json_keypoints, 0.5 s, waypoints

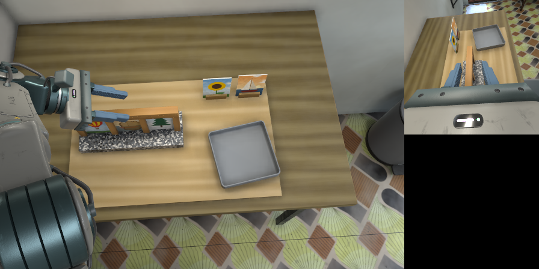R 602 -11 206, 9 -81 -58, -100 -8 -5, 42. Base. Camera 257 -158 893, 37 -2 -93, -6 -100 0
{"arm": {"points": [591.5, 86.1, 275.5, 633.3, -8.4, 207.0, 571.7, -13.4, 204.2]}, "base": [0.0, 0.0, 0.000]}

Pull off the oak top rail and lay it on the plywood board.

{"arm": {"points": [621.7, 97.2, 254.1, 653.2, 2.1, 181.1, 591.3, 1.9, 181.0]}, "base": [-0.2, 0.0, 0.000]}
